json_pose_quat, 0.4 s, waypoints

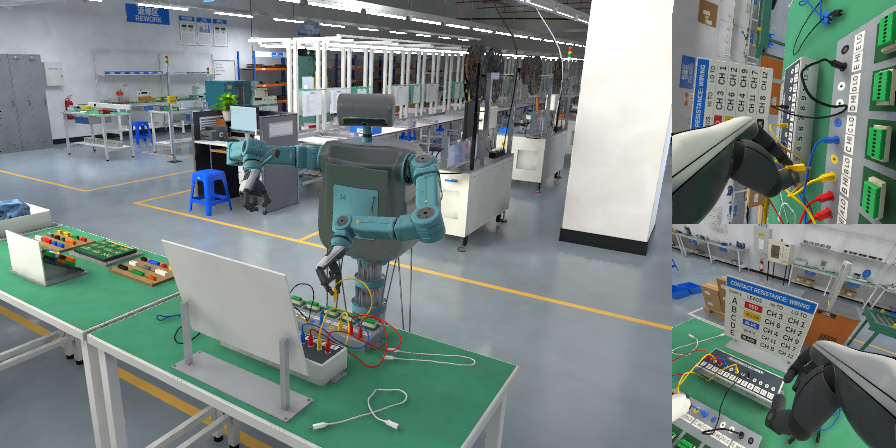R 521 -102 384, -12 45 -88, 99 -2 -14, 11, tips 18 29 107, 17 66 108, 7 43 74. L 473 149 152, 23 51 -83, -91 41 0, 0, tips 16 -35 124, 16 -56 126, 6 -45 63. Base. Camera 1753 1032 832, -79 -54 -28, -57 82 1
{"right": {"position": [0.521, -0.102, 0.384], "rotation": [0.211, -0.704, -0.669, -0.116], "gripper": 0.011, "thumb": [0.018, 0.029, 0.107], "index": [0.017, 0.066, 0.108], "middle": [0.007, 0.043, 0.074]}, "left": {"position": [0.473, 0.149, 0.152], "rotation": [0.247, -0.519, 0.803, 0.159], "gripper": 0.000, "thumb": [0.016, -0.035, 0.124], "index": [0.016, -0.056, 0.126], "middle": [0.006, -0.045, 0.063]}, "base": [0.000, 0.000, 0.000]}

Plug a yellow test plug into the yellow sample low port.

{"left": {"position": [0.494, 0.153, 0.090], "rotation": [0.251, -0.518, 0.801, 0.164], "thumb": [0.018, -0.060, 0.114], "index": [0.021, -0.029, 0.113]}}
